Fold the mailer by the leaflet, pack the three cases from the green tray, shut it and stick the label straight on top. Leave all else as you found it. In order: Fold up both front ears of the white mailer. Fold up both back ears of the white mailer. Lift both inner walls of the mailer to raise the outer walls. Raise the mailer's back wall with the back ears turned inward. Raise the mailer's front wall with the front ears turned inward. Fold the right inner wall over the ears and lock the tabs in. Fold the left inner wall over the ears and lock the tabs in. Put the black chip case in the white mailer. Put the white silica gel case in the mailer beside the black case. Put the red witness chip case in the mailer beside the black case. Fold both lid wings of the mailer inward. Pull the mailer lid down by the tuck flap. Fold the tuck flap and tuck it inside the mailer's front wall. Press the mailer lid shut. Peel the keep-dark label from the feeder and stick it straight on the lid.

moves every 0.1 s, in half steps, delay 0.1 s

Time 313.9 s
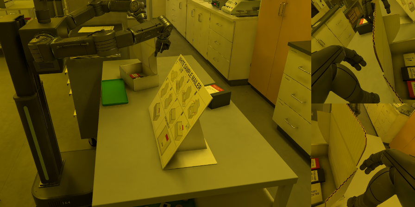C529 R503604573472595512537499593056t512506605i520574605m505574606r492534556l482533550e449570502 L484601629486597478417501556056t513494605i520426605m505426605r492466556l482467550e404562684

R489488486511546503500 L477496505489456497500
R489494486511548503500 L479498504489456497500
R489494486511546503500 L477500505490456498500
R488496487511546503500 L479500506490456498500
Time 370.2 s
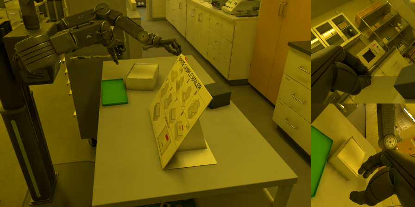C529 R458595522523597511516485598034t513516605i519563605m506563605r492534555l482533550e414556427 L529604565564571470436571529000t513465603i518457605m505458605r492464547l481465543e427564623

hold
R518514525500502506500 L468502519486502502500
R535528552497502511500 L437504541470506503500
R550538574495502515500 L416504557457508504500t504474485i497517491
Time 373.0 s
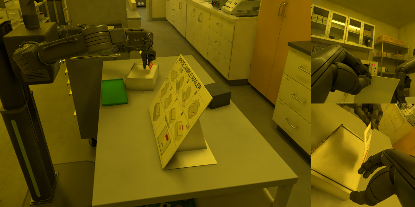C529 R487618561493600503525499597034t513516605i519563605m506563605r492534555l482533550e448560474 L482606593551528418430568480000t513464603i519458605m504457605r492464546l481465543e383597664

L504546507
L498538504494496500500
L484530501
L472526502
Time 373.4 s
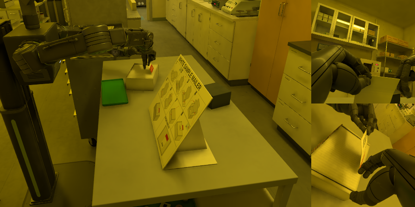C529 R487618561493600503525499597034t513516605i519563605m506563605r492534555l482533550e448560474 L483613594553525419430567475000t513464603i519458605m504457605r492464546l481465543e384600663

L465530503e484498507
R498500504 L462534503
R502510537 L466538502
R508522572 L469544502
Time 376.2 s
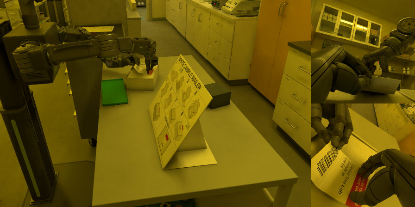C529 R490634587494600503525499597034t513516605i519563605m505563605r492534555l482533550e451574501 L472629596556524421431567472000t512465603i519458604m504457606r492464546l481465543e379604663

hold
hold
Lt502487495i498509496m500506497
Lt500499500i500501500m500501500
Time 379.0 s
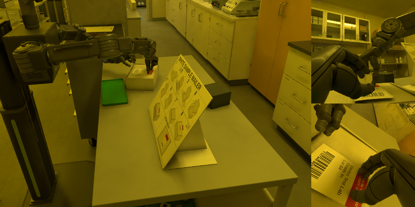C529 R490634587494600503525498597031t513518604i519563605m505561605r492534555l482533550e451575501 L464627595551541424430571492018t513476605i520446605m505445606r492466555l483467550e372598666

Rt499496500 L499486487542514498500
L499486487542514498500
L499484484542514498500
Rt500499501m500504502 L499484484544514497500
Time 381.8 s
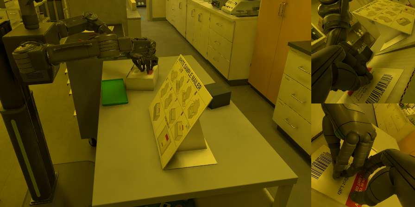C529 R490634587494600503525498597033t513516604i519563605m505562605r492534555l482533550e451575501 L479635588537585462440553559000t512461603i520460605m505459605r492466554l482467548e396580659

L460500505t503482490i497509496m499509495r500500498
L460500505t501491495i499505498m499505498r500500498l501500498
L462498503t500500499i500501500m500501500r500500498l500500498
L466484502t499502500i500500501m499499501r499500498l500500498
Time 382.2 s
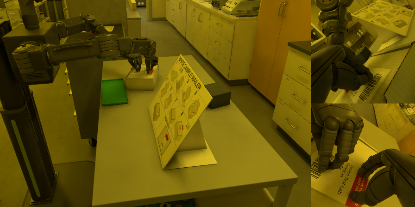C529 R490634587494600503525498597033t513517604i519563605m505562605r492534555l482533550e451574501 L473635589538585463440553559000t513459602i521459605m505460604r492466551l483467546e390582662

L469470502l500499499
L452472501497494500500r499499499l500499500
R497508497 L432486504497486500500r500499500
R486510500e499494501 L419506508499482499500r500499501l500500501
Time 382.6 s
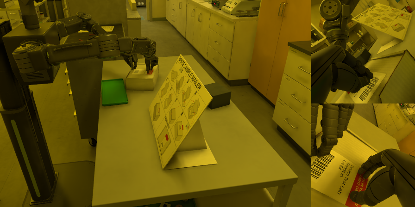C529 R490634587494600503525498597033t513517604i519563605m505562605r492534555l482533550e451574501 L466631589538584462439553559000t513462603i521458605m504459605r491466549l482466545e384581665

R470510503m500506503e499484501 L425524511500482497500l500500501
R457510504t501499501 L452550507
R453510503 L482568501
R453510503t500499500 L509560497t500500499
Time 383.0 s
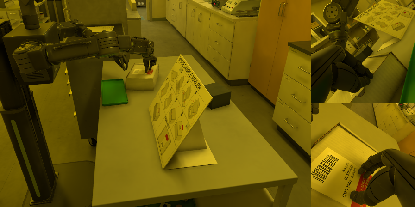C529 R487634587495600504525498597034t513517605i519563605m504564605r492534555l482533550e451571500 L454634591543584466434555552000t513462603i521458605m504459605r492465550l482466546e369592668

R455510504 L523536495
R453510503m502503502 L519514493m499500500
R453512503m502502501
R452512501m502501501
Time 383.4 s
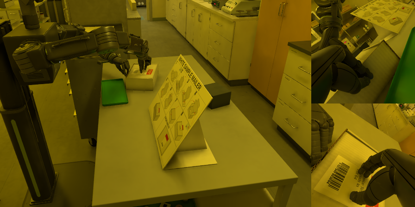C529 R480634588495600504525498597036t513516605i519563605m504566606r492534555l482533550e450567499 L456642590543584466434555552000t513463602i521459605m504461604r492465550l482466546e371598667

R453512503t500501500m502500501e499494501 Lm500497501
R455510504m501499501e500498500
R457510504m501499501e501504499
R469508502e500502500
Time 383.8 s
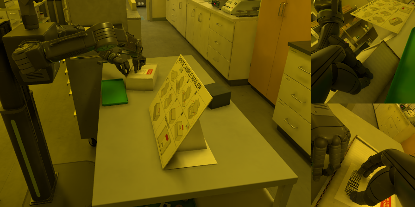C529 R472635589495600504525498597035t513516605i519563605m506564606r492534555l482533550e449564499 L456642590543584466434555552000t513463602i521459605m504461604r492465550l482466546e371598667

R482508498m501500501e501506501
Re501508501 Lt500499499
hold
Lt500500499
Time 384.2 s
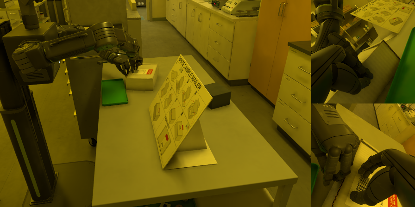C529 R468635590494600503525498597033t513517605i519563605m506563605r492534555l482533550e449564499 L456642590543584466434555552000t513463602i521459605m504461604r492465550l482466546e371598667

Rm500500501
Lm499497502e497512497
Lt500499500e493522496
Rm500500501 Le489530494
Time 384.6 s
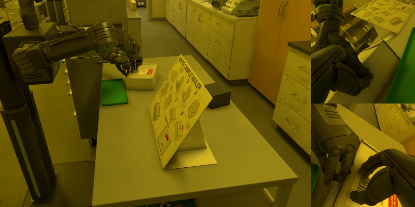C529 R468635590494600503525498597033t513517605i519563605m506563605r492534555l482533550e449564499 L457642590543584466434555552000t513464602i521459605m504461604r492465550l482466546e371598667

Le486534494
Rm500500501 Le483540491
Le483544488
Le479552484
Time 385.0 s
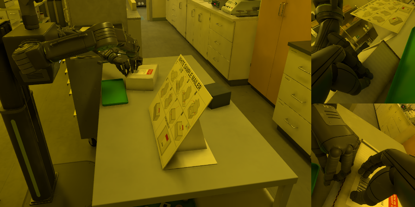C529 R468635590494600503525498597033t513517605i519563605m505563605r492534555l482533550e449564499 L457642590543584466434555552000t512464602i521459605m503461605r492465550l482466546e368604665

Le478560480
Le475570471
Rm500499501 Le473582462
Le472598447
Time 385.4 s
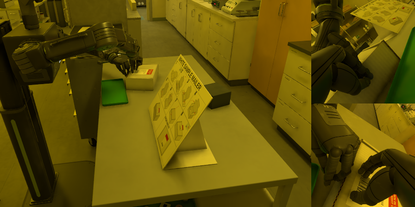C529 R468635590494600503525498597033t513517605i519563605m505563605r492534555l482533550e449564499 L457642590543584466434555552000t512464602i521459605m503461605r492465550l482466546e364614662

R497494497 L493494504t500501500i501498501m499495501r500500501l500500501e467580454
R499470496 L476480512t500510501i503490502m500487502r500500502e462530481
R497444489m500499501 L468462527t500520502i502480502m499479503l500500501
R494424476m500500499 L473444545t500522501i501480501m500478501r500500502l500500501
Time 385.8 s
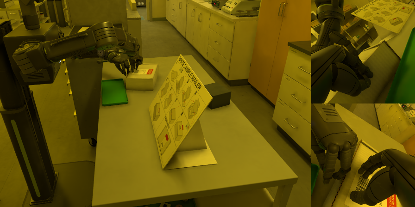C529 R468633590494600503525499597033t513517605i519563605m505562606r492534555l482533550e449563498 L455640592543584466434555551002t512468603i522454606m503453606r492465552l482466547e358626656

R487422452 L487436559t500515500i499485499m501486499l500500501
R485432423 L498432568t500506500i498493499r500500502l500500501
R484442402e483462403 L504432571i498498499l500500501
R483446392e478466395 L504432571500498500500m501500500l500500501
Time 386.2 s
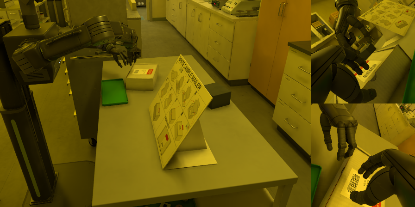C529 R467620581494600503525499597033t513517605i519563605m505562605r492534555l482533550e448556489 L453630603543584466434555552037t512486603i522436606m504436606r492465554l481466548e354612663

R481448389e471474393 L502432569r500501501e484468507
R481448389e466484392 L501430571500500500500l501500501e484498498
R483458409 L500444558t500499501m501501500
R490474443 L500466535r500500501
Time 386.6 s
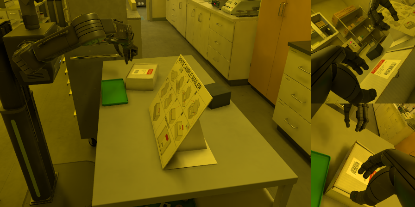C529 R464611562494600503525498597033t513517605i519563605m505562605r492534555l482533550e443550470 L453617616543584466434555551037t512486604i521436606m505436606r492466555l482466549e351603666

Li499500499m501501499l500501501
L498496504
hold
hold
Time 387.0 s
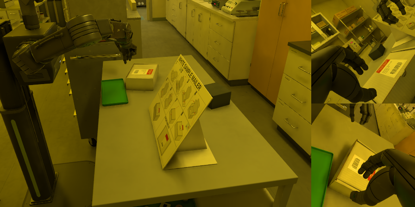C529 R463609557494600503525499597033t513517605i519563605m505562605r492534555l482533550e441550463 L454615619543584466434555551035t513485605i520437605m506437605r492466556l482467550e350604666

hold
hold
hold
L497502497
R499500496
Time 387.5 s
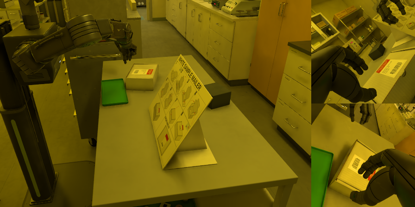C529 R463609557493600503525499597033t513517605i519563605m505562605r492534555l482533550e441550463 L453615619543584466434555551035t513485605i520437605m506437605r492466556l482467550e350604666

hold
hold
hold
hold
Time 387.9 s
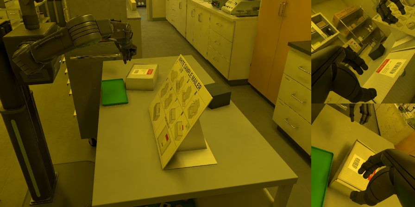C529 R463609557493600503525499597033t513517605i519563605m505562605r492534555l482533550e441550463 L453615619543584466434555551035t513485605i520437605m506437605r492466556l482467550e350605666

hold
hold
hold
hold
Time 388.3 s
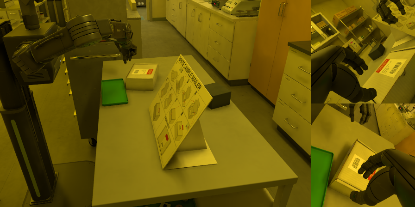C529 R463609557493600503525499597033t513517605i519563605m505562605r492534555l482533550e441550463 L453615619543584466434555551035t513485605i520437605m506437605r492466556l482467550e350605666

hold
hold
hold
hold
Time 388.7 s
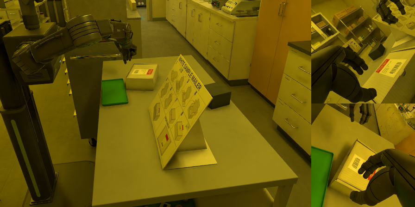C529 R463609557493600503525499597033t513517605i519563605m505562605r492534555l482533550e441550463 L453615619543584466434555551035t513485605i520437605m506437605r492466556l482467550e350605666

done
